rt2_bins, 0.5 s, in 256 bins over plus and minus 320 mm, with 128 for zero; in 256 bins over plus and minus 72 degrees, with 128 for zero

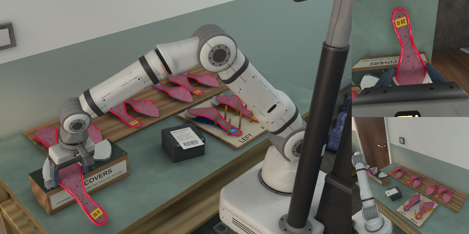R 407 546 126, 26 4 -96, 1 100 4, 83. Base. Camera -419 921 833, 63 -59 -51, -68 -73 1

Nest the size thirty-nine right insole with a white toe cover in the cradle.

0 129 119 137 128 129 128 65 128 128 128
